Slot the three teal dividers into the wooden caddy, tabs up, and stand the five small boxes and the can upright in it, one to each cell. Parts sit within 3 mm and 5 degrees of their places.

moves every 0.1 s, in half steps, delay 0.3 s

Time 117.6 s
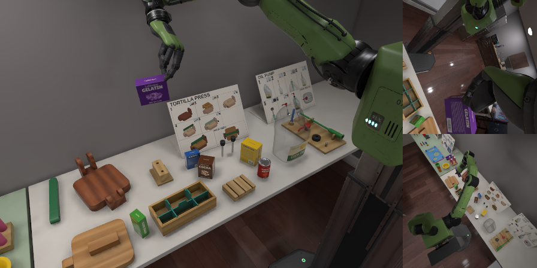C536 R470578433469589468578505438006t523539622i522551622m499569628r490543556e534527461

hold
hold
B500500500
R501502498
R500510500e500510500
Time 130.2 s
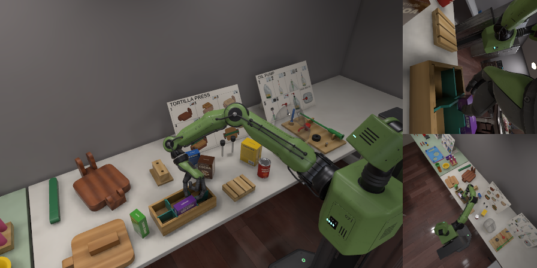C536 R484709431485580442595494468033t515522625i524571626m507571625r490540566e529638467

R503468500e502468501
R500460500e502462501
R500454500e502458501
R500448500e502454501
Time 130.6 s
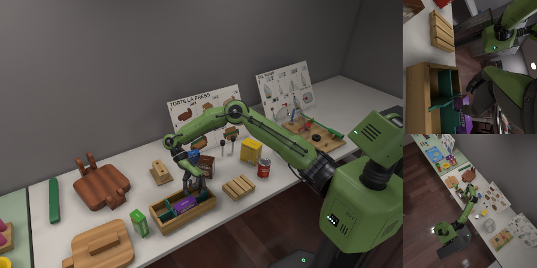C536 R484704431485580442595494468033t515522625i524571626m507571625r490540566e529632467

R501444498e502452501
R501448498e502452501
R500452500e502454501
R502452501e502456501
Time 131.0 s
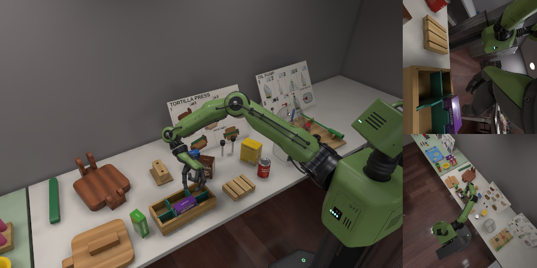C536 R483694431485580442595494468033t515522625i524571626m507571625r490540566e529622467

R502454501e502456501
R501452498e502454501
R501452498e502454501
R500452500e502454501
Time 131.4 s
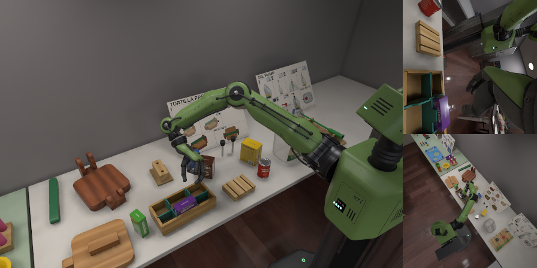C536 R483683431486580442595494468033t515522625i524571626m507571625r490540566e529612467

R502452501e502454501
R502452501e502454501
R501456498e502454501
R501456498e500454500
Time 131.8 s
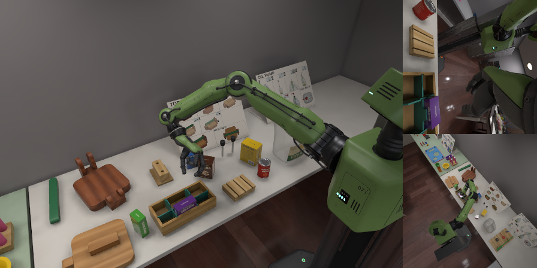C536 R483673431486580442595494468033t515522625i524571626m507571625r490540566e529602467

R501452498e502454501
R502450501e502454501
R502454501e502454501
R500454500e502454501
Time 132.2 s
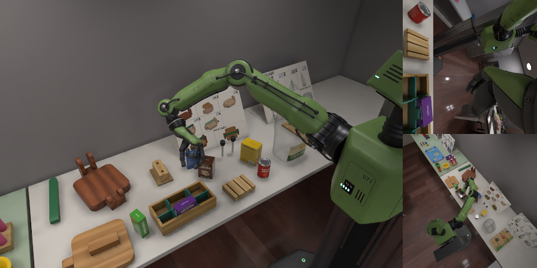C536 R483664431486580442595494468033t515522625i524571626m507571625r490540566e529593467

R501452498e502454501
R501450498e502452501
R503454500e502454501
R502454501e500454500
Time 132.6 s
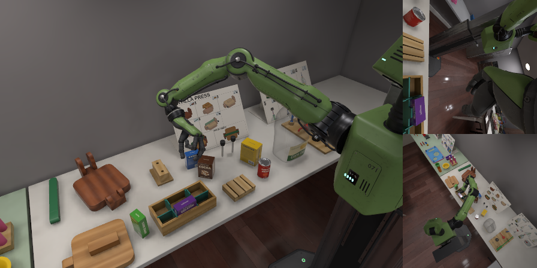C536 R483654431485580442595494468033t515522625i524571626m507571625r490540566e529583467

R500454500e502454501
R500452500e502454501
R501450498e502454501
R501452498e502454501
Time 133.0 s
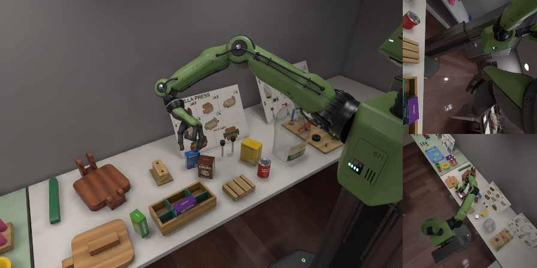C536 R483644431486580442595494468033t515522625i524571626m507571625r490540566e529573467

R503454500e502456501
R502454501e502454501
R502452501e502454501
R500452500e502454501
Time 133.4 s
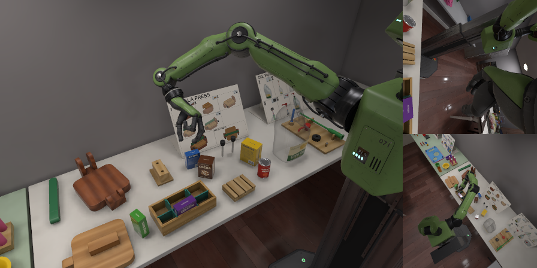C536 R483634431485580442595494468033t515522625i524571626m507571625r490540566e529563467

R501452498e502454501
R501452498e502454501
R501452498e502454501
R500456500e500456500
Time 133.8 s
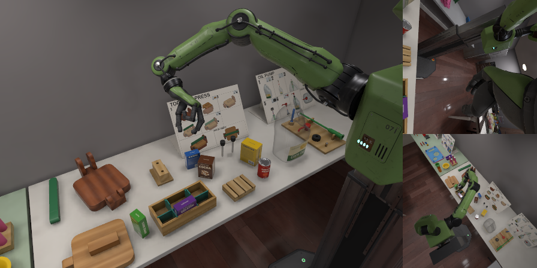C536 R483624431486580442595494468033t515522625i524571626m507571625r490540566e529553467

R500460500e500458500
R502464501e499460502
R503470500e499466502
R501478498e500476500
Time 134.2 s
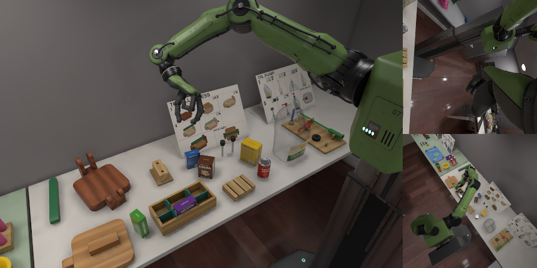C536 R483615431485580442595494468033t515522625i524571626m507571625r490540566e529544467

R500484500e502486501
hold
hold
hold
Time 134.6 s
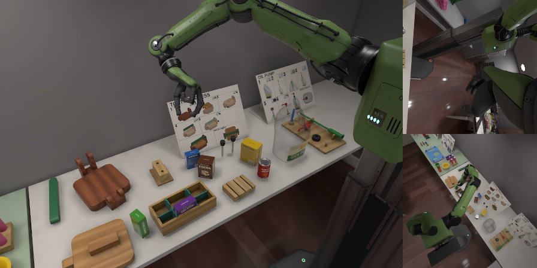C536 R484610431485580442595494468033t515522625i524571626m507571625r490540566e529538467

hold
R499510502499508502500t500496500i500505500m499504501
R496526507496516502500t500487500i500513500m499513501
R494550516493526505500t500479500i500521500m500520500
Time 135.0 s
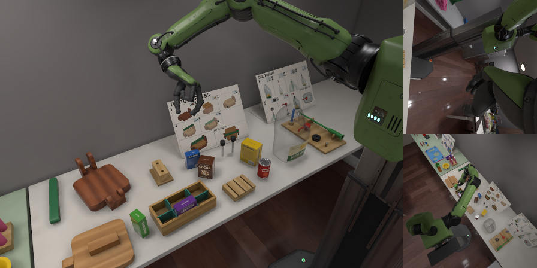C536 R483609431485580442595494468033t515522625i524571626m507571625r490540566e529538467

R492568522489536507500i500517500m500517500
R492586525486548507500m500510499
R494598523486556507500
R498604519485560506500
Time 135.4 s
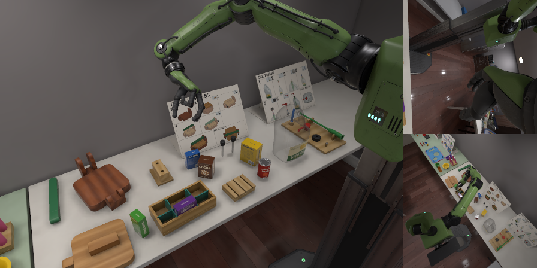C536 R482618434473577442588495452071t515504625i524591626m506590626r490540566e533544475

R501602514485562503500
R505600509486562499500
R509598508488562495500
R514596501488562493500
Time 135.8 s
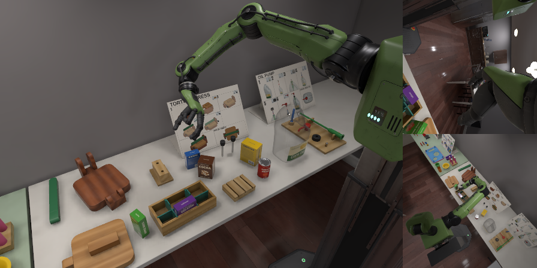C536 R480639439448570451561491421078t515501625i524593626m506594625r490540566e545562489

R519592495488562490500
R526588490487560487500
R533584485486560486500
R538578479486558483500
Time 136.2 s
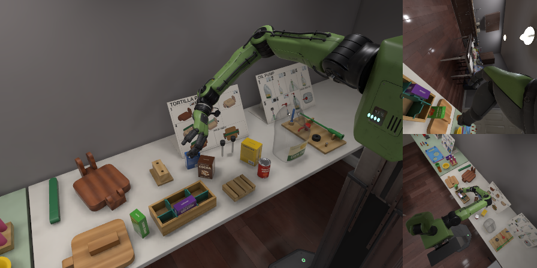C536 R483659440434570472520481404078t515501625i524593626m506594625r490540566e560583496

R540572473487556479500
R540560473488550480500
R536548475490540481500
R528534479493528486500
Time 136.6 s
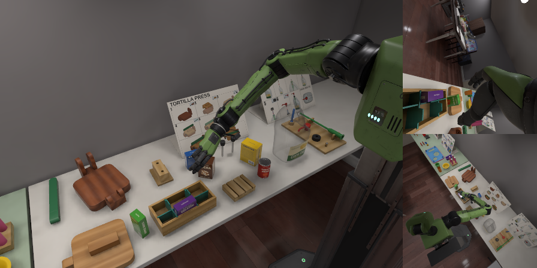C536 R490676437436576493477471407078t515501625i524593626m506594625r490540566e576604495

R520520485495518491500
R511510493497510495500
hold
R500500500500500500500
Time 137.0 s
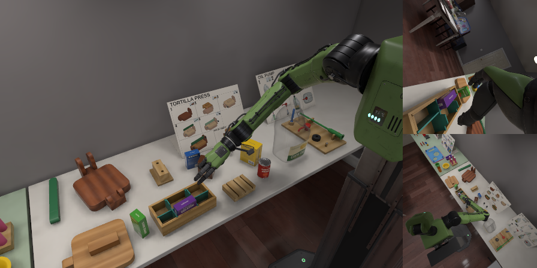C536 R497684433443582502454470417078t515501625i524593626m506594625r490540566e586615490

hold
hold
B506500498
B516500494
R498500499 B529500488
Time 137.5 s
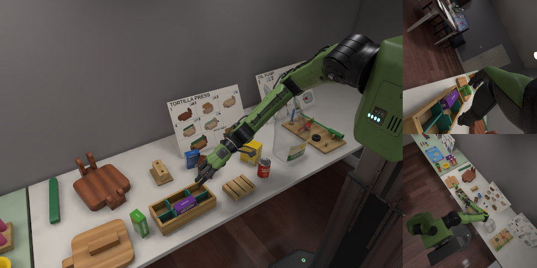C536 R497684433444583502452470418078t515501625i524593626m506594625r490540566e586616489

B540499484
B550499480
B557499478
B563499476
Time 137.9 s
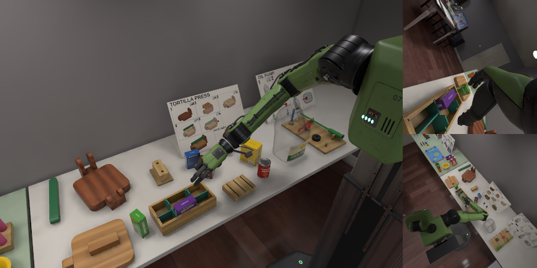C536 R489684432444583504450470419078t515501625i524593626m506594625r490540566e580616486

B567498473
B569498472
B568498474
B565499476
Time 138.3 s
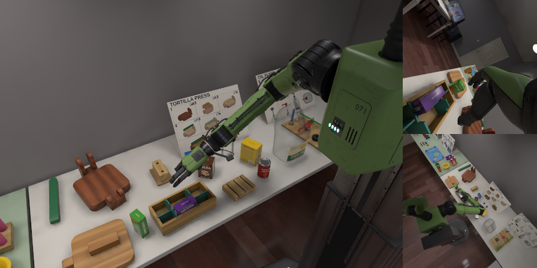C536 R469684431445583508444470423078t515501625i524593626m506594625r490540566e563616479

R502500501 B560499478
B552499479
B543499482
B533499487
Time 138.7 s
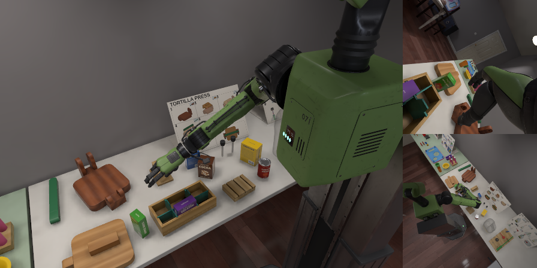C536 R447684431446583511439470427078t515501625i524593626m506594625r490540566e545616472

B521500493
B508500497
B496500493
R506496499 B486500481
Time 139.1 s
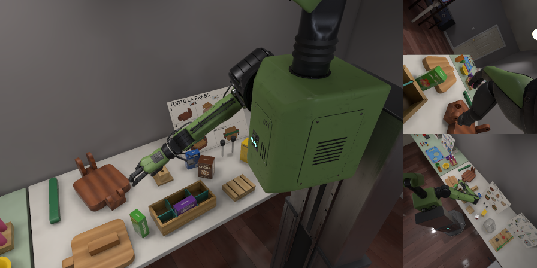C536 R436684433446583514436470430078t515501625i524593626m506594625r490540566e536616470

B476501466
R506498502 B466501452
R505500504 B458502442
B452503433
